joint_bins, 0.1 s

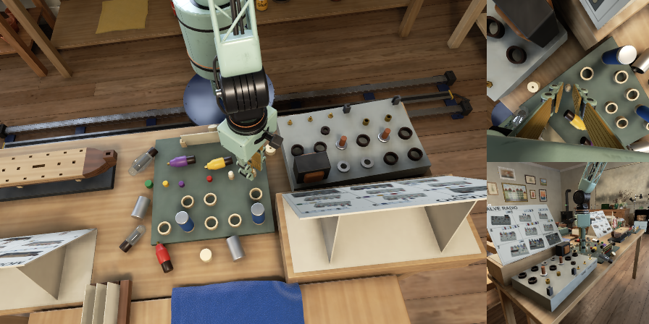R joints 33 39 112 0 30 -40, 631 -384 56, 0 0 -100, 13 -99 0, 27. Torso joints 11. Base. Camera 963 -644 880, -39 27 -88, 68 73 -8

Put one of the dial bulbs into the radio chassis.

128 128 128 128 128 128 0 128 128 128 128
